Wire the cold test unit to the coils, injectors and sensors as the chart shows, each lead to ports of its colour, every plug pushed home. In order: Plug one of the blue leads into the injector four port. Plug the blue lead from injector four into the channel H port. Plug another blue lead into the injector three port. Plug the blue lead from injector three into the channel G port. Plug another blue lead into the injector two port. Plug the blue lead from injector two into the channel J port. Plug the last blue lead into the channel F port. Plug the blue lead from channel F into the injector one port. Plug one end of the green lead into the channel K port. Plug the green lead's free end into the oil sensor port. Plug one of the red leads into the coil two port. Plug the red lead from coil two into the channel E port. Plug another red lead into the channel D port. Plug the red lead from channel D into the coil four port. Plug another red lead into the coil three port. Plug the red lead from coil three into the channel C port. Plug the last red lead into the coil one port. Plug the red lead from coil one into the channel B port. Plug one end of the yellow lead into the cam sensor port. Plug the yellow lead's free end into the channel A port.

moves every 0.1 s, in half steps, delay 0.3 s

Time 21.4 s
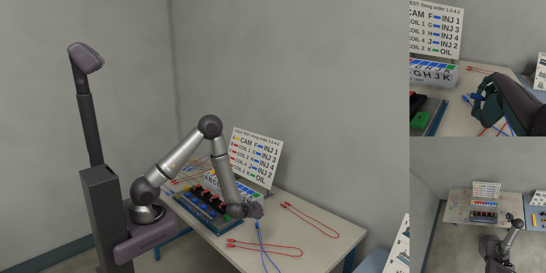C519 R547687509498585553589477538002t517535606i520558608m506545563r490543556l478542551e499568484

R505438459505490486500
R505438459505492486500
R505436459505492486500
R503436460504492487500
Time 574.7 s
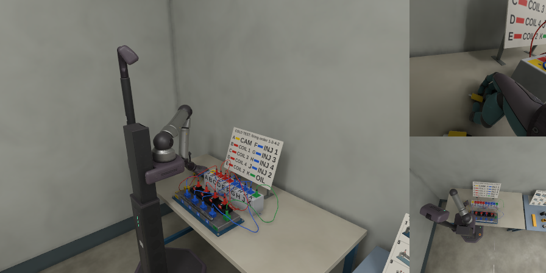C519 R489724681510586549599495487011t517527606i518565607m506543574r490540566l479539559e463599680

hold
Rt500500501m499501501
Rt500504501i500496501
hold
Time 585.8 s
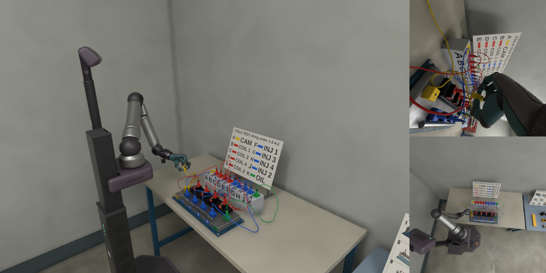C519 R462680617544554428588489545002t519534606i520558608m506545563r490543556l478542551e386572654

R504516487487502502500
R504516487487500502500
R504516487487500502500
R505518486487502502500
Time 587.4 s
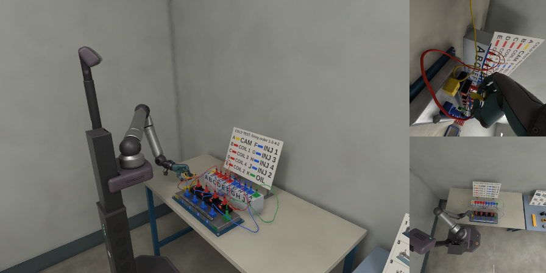C519 R464695611541540418589500545002t519534606i520558608m506545563r490543556l478542551e391592665

hold
hold
hold
hold
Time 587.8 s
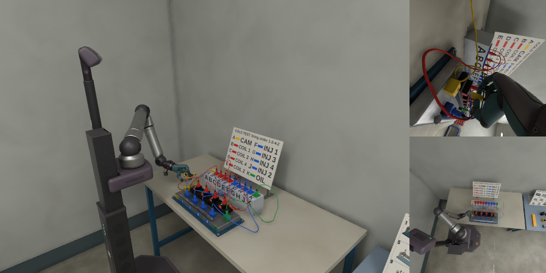C519 R464696611541540418589500545002t520534606i520557607m506545563r490543556l478542551e391592665

hold
hold
R500500497
R498506496
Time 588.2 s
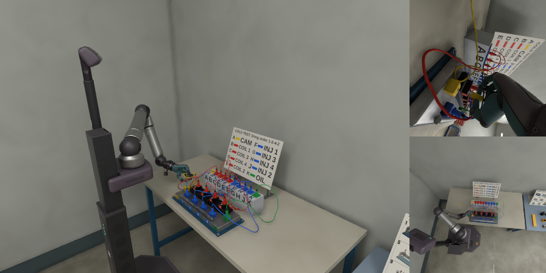C519 R464696611541540418589500545003t520534607i520557607m506545563r490543556l478542551e391592665

R496520496
R493532496
R493532496
R496524496
R498518496t500508496i500493496
R499512499501500499500
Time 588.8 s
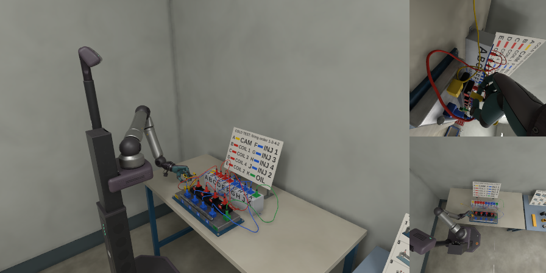C519 R464699611541540418589500545003t520534607i520557607m506545563r490543556l478542551e392596667

R499508501503500494500
R497506503504500493500
R496506502505500491500
R494510500505500491500
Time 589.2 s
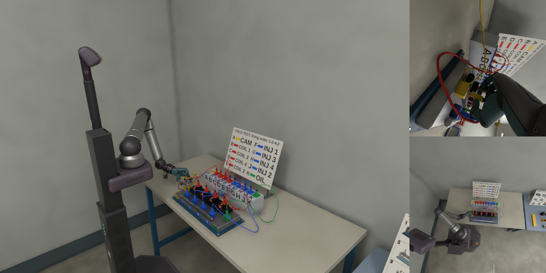C519 R463702611541540418589500545002t520534606i519557607m506545563r490543556l478542551e392599668

R494516497505500491500t502509495i502492495
R496520496504500493500t502511494i502490494
R497524497t502513493i502488493
R499522499t503514493i503486493
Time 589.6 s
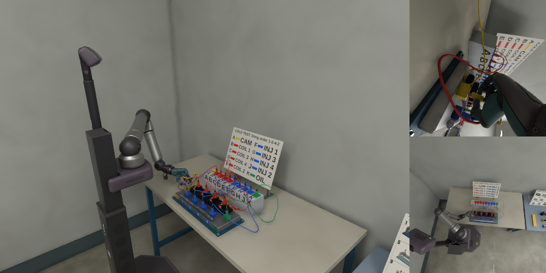C519 R463703612543540419589494545002t519534606i519557607m506545563r490543556l478542551e390603669

R500520497t504515492i502484490
Rt502517491i500482489
hold
hold
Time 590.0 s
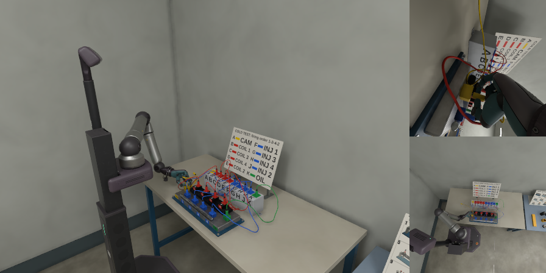C519 R463705612544540420589491545001t518536604i520558607m506545563r490543556l478542551e390606670

hold
hold
R501498499497500506500t502508496i501490495
R503490500495500512500t501500500i500499500
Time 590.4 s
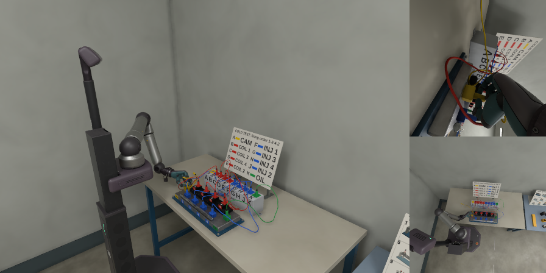C519 R463706612544540420589491545000t515536604i519558607m506545563r490543556l478542551e390606670

Rt500498500i500502500
R501492499t500496500i500504500
R501494499t499492501i499509499m500499503r500499502l500499501
R500496500t500491502m500499506r501496504l501498505
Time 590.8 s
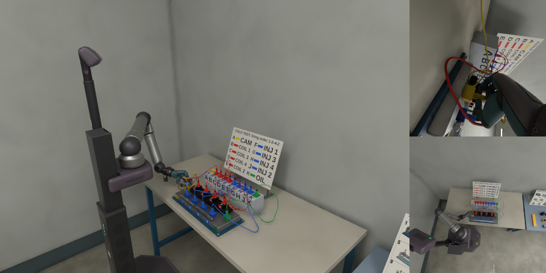C519 R463706612543540419589494545001t515536604i518559608m506545563r490543556l478542551e391605669

R497496503t501494501i499505500m500500506r500499505l500499503
R493494507t502498500m500500506r500499503l501499505e489492498
R488488519m500499505r500501504l501499504
R483478528t501501500m500499504
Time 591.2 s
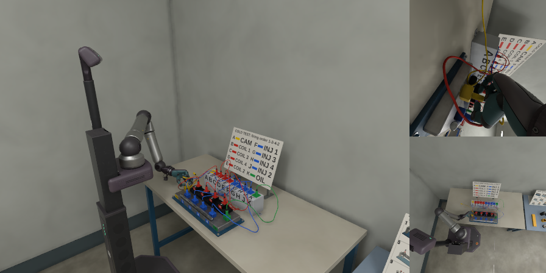C519 R463705612542540419589496545015t515526606i517568607m506544567r490541559l478540554e391602669

R479466535501500501500r500500503l500500502
R477456541506500503500r500499503l500500501
R477456541512498505500t500502500i500497499r500499502
R476462542517498508500t500500501i500499500
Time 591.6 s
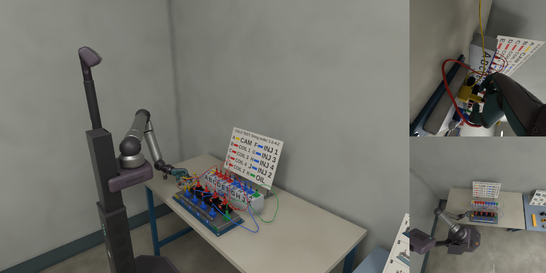C519 R461702616542540419589496545015t517526606i517568608m506543573r490541563l479539558e389598667

R477478541523496513500t500503499i500497499
R478492542528496514500t500499500i500500501
R482502541531496517500t500502499i500497499
R487506542534496516500t500500501i500500501e497460476
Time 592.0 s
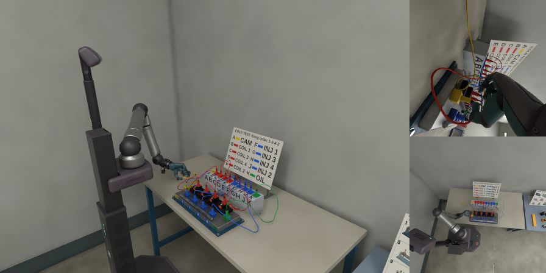C519 R458697622542545421589496545013t517527606i517567607m506543574r490540566l479539559e388588664

R492508542535498518500
R498510541535498518500
R505510539535500518500
R511510539535500518500
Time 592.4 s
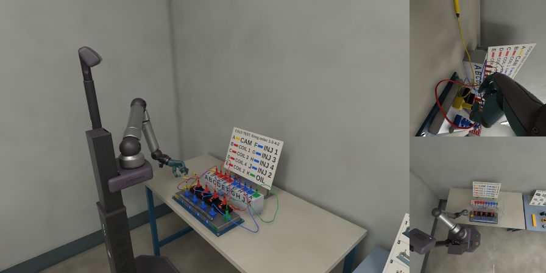C519 R455697630539563432588496547012t517528606i517566608m506543574r490540566l479539559e388578658

R516510539535500518500
R521510540535500518500
R525510538535500518500
R526510537535500518500
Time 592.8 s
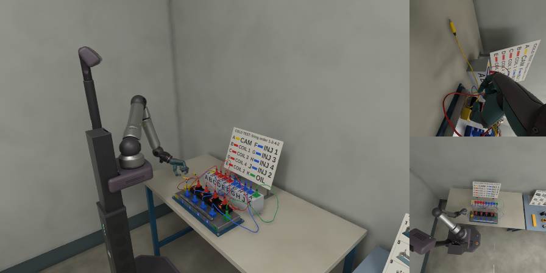C519 R455699638532578446588496546012t517528607i517566608m506543574r490540566l479539559e391574655

R526510537535500518500
R526510537535500518500
R526508537537500519500
R526508537537500519500
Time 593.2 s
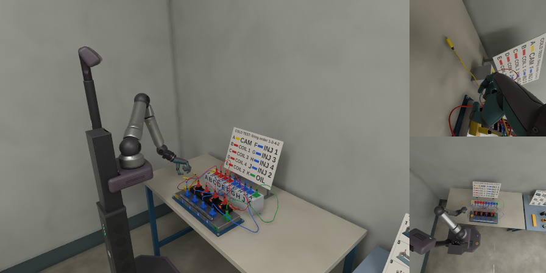C519 R459701644525588460589496546012t517528607i517566608m506543574r490540566l479539559e397571653

R525508535537502519500
R522508536534502519500
R520508534534500519500
R519510533532500518500
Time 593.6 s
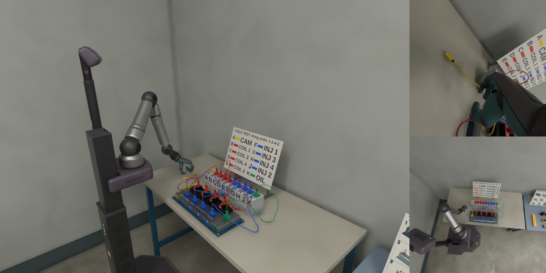C519 R463704652514597480589496545012t517528607i517566608m506543574r490540566l479539559e415568646

R519510533534500516500
R518510534534502516500
R518510534534502516500
R520510534534500516500
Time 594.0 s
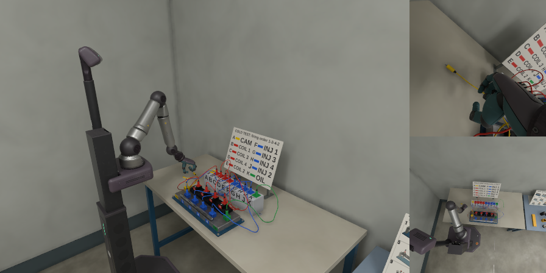C519 R466705658505600495590498544012t517528607i517566608m506543574r490540566l479539559e426568639

R522512533534500516500
R525512533534500516500
R527512532534500516500
R527514532534500516500
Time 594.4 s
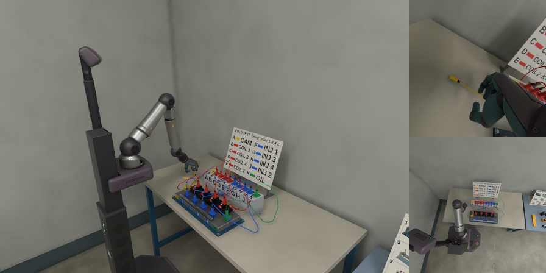C519 R468708665495599515590498543012t517528607i517566608m506543574r490540566l479539559e444572627

R527518532532500518500
R525520533531500517500
R520522531525500514500
R513522528519500509500
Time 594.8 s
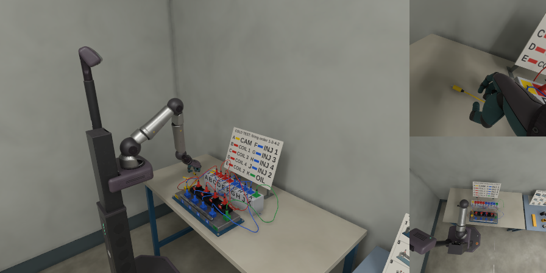C519 R472710671487595530590499543012t517528607i517566608m506543574r490540566l479539559e454577619

R504518522512500505500
R498514517
R498510509
R496506504501500501500
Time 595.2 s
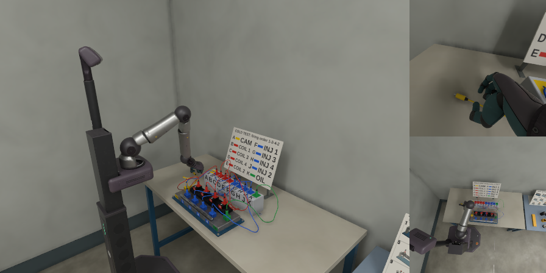C519 R475713677479588544590500543012t517528607i517566608m506543574r490540566l479539559e465588609

R499502501
hold
hold
hold
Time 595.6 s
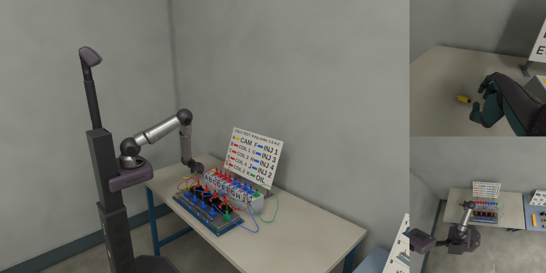C519 R475715679479587545591500543012t517528607i517566608m506543574r490540566l479539559e466590609

hold
hold
R499498499
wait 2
R496502504
R494508513
R489518525500498500500
R484528534
R480534538
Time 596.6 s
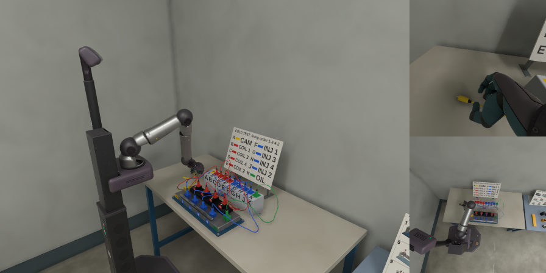C519 R475715679479586545591500543012t517528607i517566608m506543574r490540566l479539559e466591610

R481536537
R483534528
R490530518
R495524509
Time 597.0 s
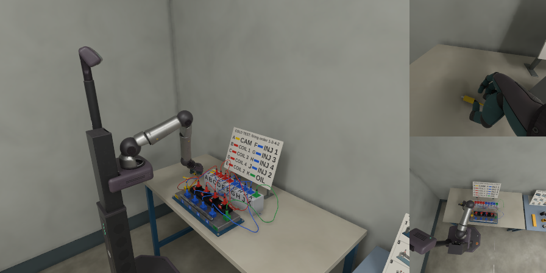C519 R473720685478586545590500543012t517528607i517566608m506543574r490540566l479539559e465596616

R496516504
R499510501
hold
hold
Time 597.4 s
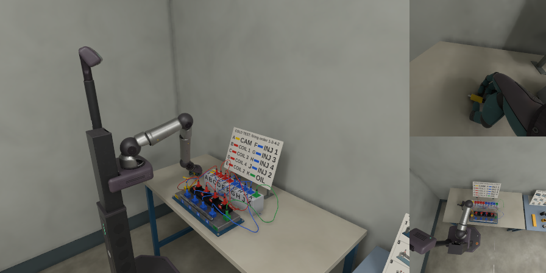C519 R471725688478587545590500543012t517528607i517566608m506543574r490540566l479539559e465600619

Rt500505500i500494500m500500501
hold
Ri501494500
Ri501494500
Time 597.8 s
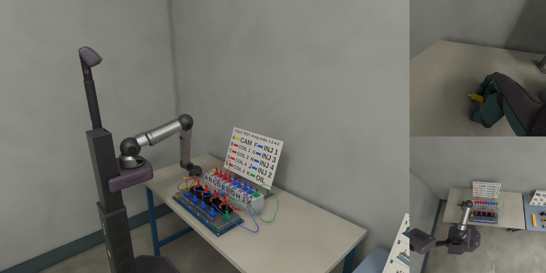C519 R471726688478587545590500543012t517528607i517566608m506543574r490540566l479539559e465601619

Ri501494500
Rt500498499i500499499
Rt501505496i501494495m500500498r500500499l500500499
Rt502513492i503488491m500500497r500500497l500500497
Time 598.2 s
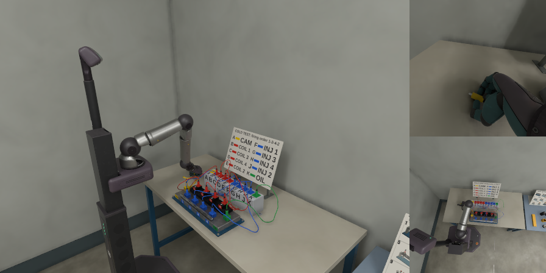C519 R471726688478587545590500543004t518532607i518559609m506543574r490540566l479539559e465601619

R499498499t502515493i503487492m500500497l501500497
R499492499t501510496i502490495m500500497r500500497
R499486499m500500497r500500497l501501498
R499476499t500506498i501492497m500500497l500501498
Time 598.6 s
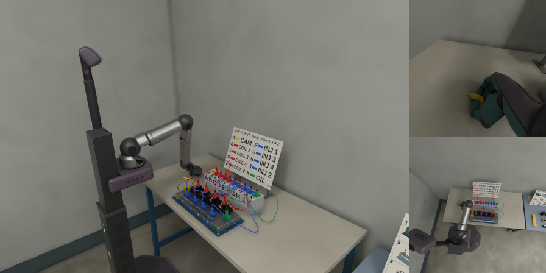C519 R471726688478587545590500543002t518533605i519557607m506544572r490540564l478539558e465601619

R499466499m500500497r500500497l500500498
R501454499t500506497i502491496m500500497l500500498
R500450497i502491495m500500497r500501497l500501498
R500454497
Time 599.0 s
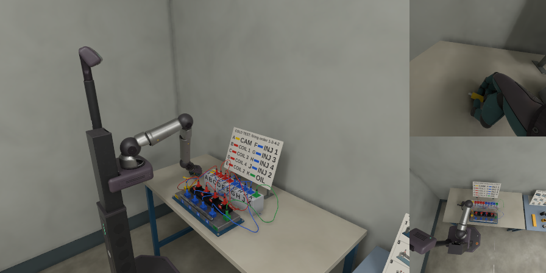C519 R471724688478587545590500543001t518534606i518557608m506544569r490540561l479540555e465599619

R499466499m500501498l500501498
R499478499m500501498r499501499
hold
hold
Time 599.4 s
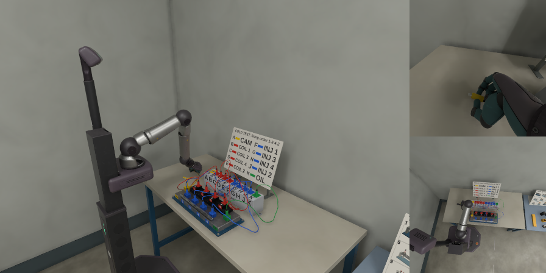C519 R471716688478587545590500543001t518534606i519557608m506544565r490541557l478541552e463591618

Rr500501499
hold
hold
R500492497
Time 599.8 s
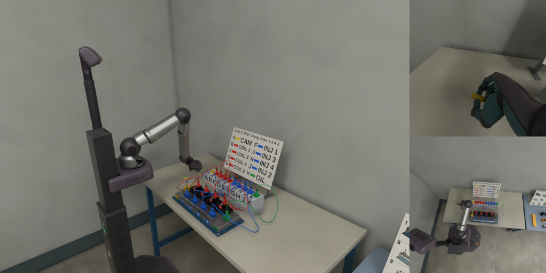C519 R471715688478587545590500543002t518534606i519557608m506545563r490542556l478542551e462590617

R500482497
R501470493498498496500
R502460489498498490500
R502458480495494485500
R506458473495494479500
R508462467491492474500
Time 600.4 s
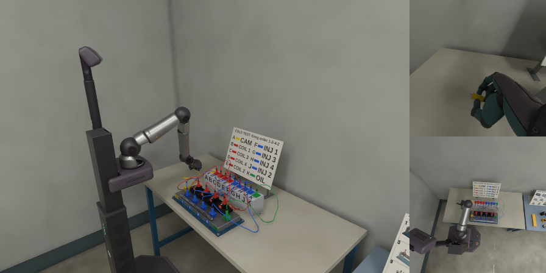C519 R471712688479587545590499544002t518534606i519557608m506545563r490542556l478542551e461587617

R509466463490492469500
R509468460487490467500
R509470460487490467500
R509470460485492468500
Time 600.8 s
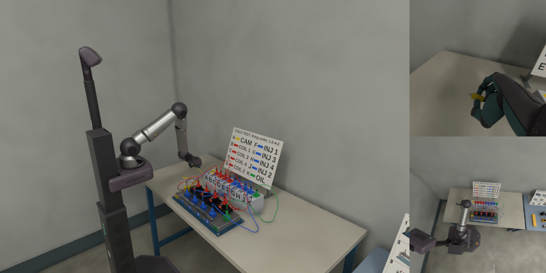C519 R473706684488590541588491547002t518534606i519557608m506545563r490542556l478542551e456579618

R509472460484492467500
R509470460481492467500
R509472460481492467500
R511470461481494467500
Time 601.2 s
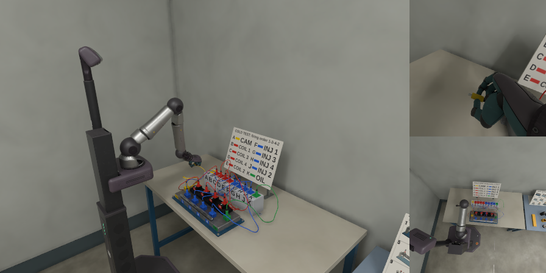C519 R475701677503594534583479552002t518534606i519557608m506545563r490542556l478542551e450574621

R509472460480494469500
R511472461478496470500
R509474460477496469500
R509474463476496470500
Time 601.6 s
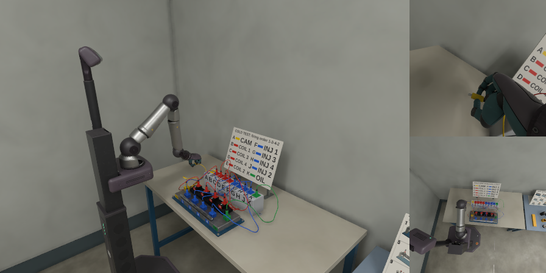C519 R477697671519595524576470558002t518534606i519557608m506545563r490542556l478542551e443569625

R508474461474496469500
R509474463473496470500
R511474461473496470500
R511474461471498472500
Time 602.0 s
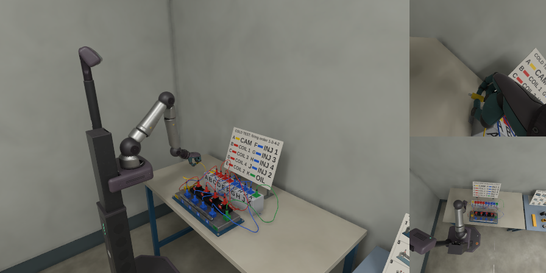C519 R479693665532594514569466564002t518534606i519557608m506545563r490542556l478542551e438567627

R511474461470498473500
R511474461470500473500
R511474461469500475500
R511476461469500475500
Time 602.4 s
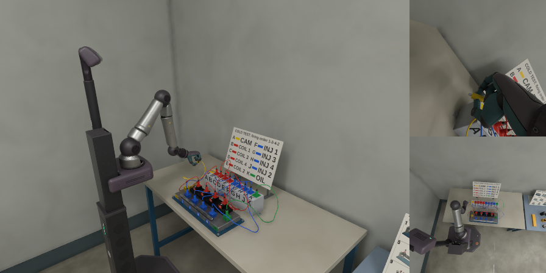C519 R481688658548588500562466571002t518534606i519557608m506545563r490542556l478542551e430564632

R509476463467500476500
R509476463467500476500
R511476461466500478500
R511476461465502479500
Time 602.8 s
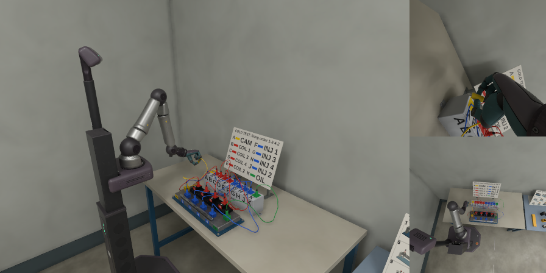C519 R483685653559580487557470576002t518534606i519557608m506545563r490542556l478542551e426563634

R512476462465502479500
R512476462463502481500
R512478462463502481500
R514480464462504482500
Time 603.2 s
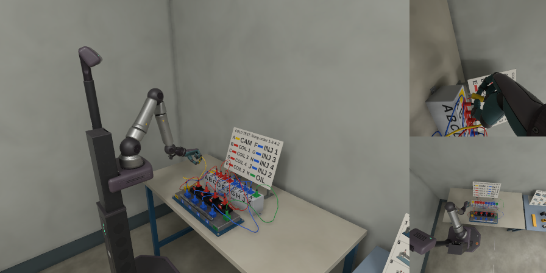C519 R486680646569567472554479581002t518534606i519557608m506545563r490542556l478542551e419563638

R518482468464504484500
R532492485468504485500
R547504502472504489500
R565522526t501505498i501490494r500501500
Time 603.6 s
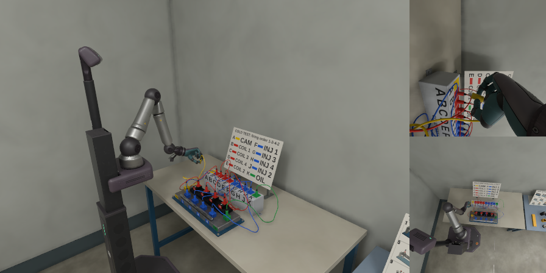C519 R488676640574552459554490584002t518534606i519557608m506545563r490542556l478542551e415564641

R577536542488502495500
R578546548
R569548546t501508496i503489493
R552542535t501510495i503487492
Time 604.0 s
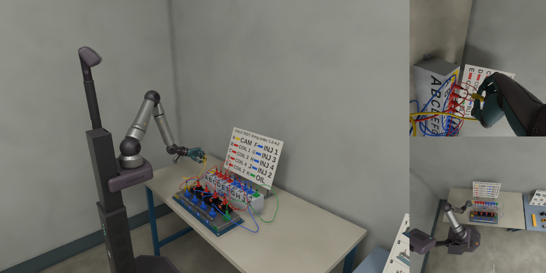C519 R496677641576542450555499584002t518534606i518557608m506545563r490543556l478542551e416570647

R534534525t501512494i502486490
R521524513t502514493i499485489
Rt502510496i502488493m500501499r500500499
R504506501t501506498i502492496
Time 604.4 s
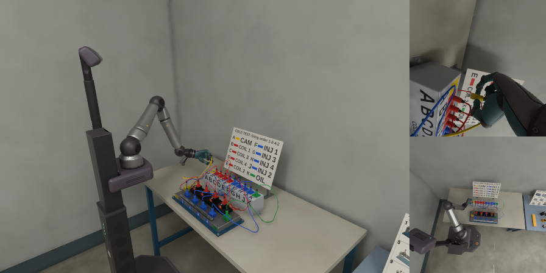C519 R507684648576540449555500583002t518534606i521556608m506545563r490543556l478542551e421579652

Rt501506497
hold
hold
R497514497504500498500
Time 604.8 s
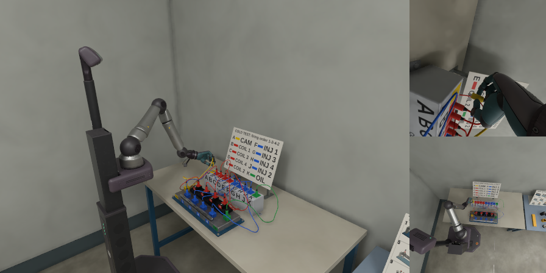C519 R509687649577540449555500583002t518534606i519557608m506545562r490543556l478542551e422581652

R496530496505500497500
R497536495505500497500
R498530496
hold
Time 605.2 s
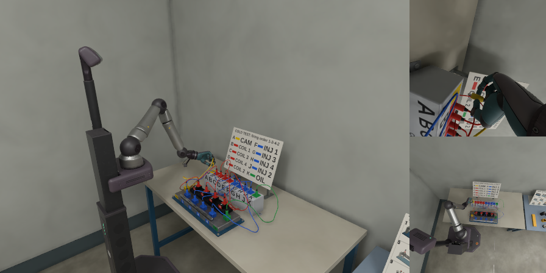C519 R508688649577540450555499583003t518534606i520557608m506546562r490543556l478542551e423583653

R500508494
R495502488
R490500481e508498494
R489500474
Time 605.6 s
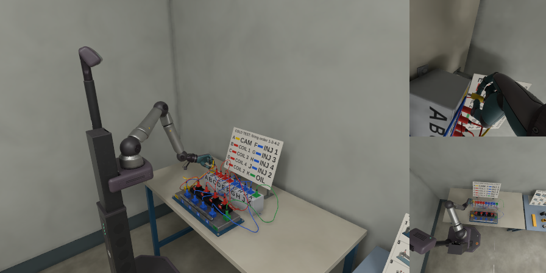C519 R508693649577540451555497583003t518534606i520557608m506546562r490543556l478542551e424587655

R487498472
R490498475
hold
R500500497
